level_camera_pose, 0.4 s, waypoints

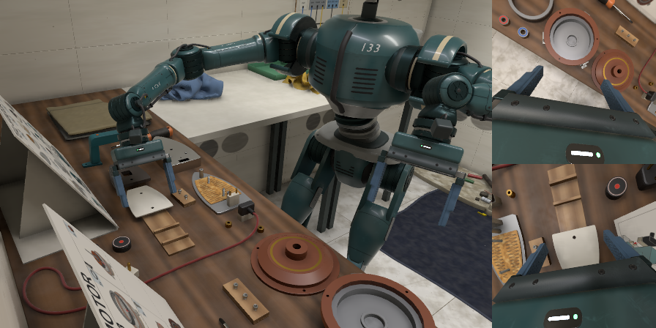R -203 514 778, 28 87 -41, -83 1 -55, 106. L 296 384 573, -28 87 -41, -83 0 56, 110. Base. Camera 558, 2 48 88, 100 -4 0
R449628444528587459417501445106 L574596393472587459417500556110 B500500500

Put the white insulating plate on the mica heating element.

R450633443528587459417500445106
